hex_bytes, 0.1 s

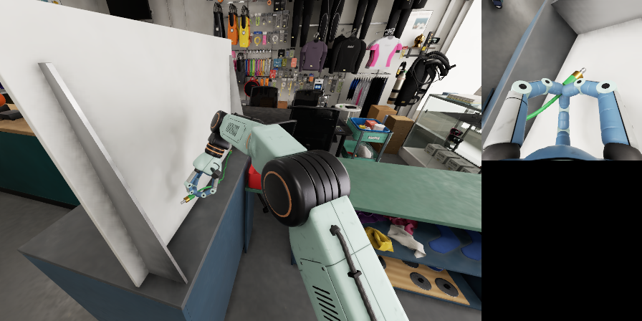R -151 406 437, -41 84 -37, -91 -35 23, 2, tips 0 -5 133, 7 5 128, -8 10 133. Base. Head -17 32. Camera 562, 0 53 85, 100 0 0

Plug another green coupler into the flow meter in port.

82E83974C7857EF837FFE800800800800800800800800800800800800800800
